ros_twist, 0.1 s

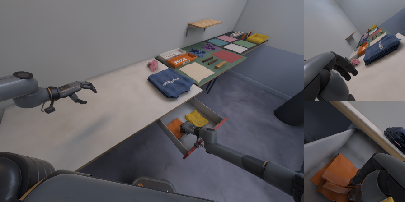R 504 -164 697, 15 16 -98, 66 72 22, 0, tips 15 38 124, 24 51 125, 6 51 126, -13 47 121. L 473 419 1021, 37 -22 -90, -79 44 -43, 64, tips 17 -7 123, 27 -87 125, 6 -87 124, -16 -87 121. Base. Head 9 49. Camera 127 12 1437, 65 10 -75, 15 -99 0

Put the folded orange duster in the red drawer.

right_twist: {linear: {x: -0.007, y: -0.005, z: -0.012}, angular: {x: -0.08, y: 0.10, z: 0.00}}
right_gripper: {position: 0.000}
right_thumb: {thumb_x: 0.000, thumb_y: 0.000, thumb_z: 0.000}
right_index: {index_x: 0.000, index_y: 0.000, index_z: 0.000}
right_middle: {middle_x: 0.000, middle_y: 0.000, middle_z: 0.000}
right_ring: {ring_x: 0.000, ring_y: 0.000, ring_z: 0.000}
left_twist: {linear: {x: 0.000, y: 0.000, z: 0.000}, angular: {x: 0.00, y: 0.00, z: 0.00}}
left_gripper: {position: 0.063}
left_thumb: {thumb_x: 0.000, thumb_y: 0.000, thumb_z: 0.000}
left_index: {index_x: 0.000, index_y: 0.000, index_z: 0.000}
left_middle: {middle_x: 0.000, middle_y: 0.000, middle_z: 0.000}
left_ring: {ring_x: 0.000, ring_y: 0.000, ring_z: 0.000}
cmd_vel: {linear: {x: 0.000, y: 0.000}, angular: {z: 0.00}}
head: {pan: 0.00, tilt: 0.00}
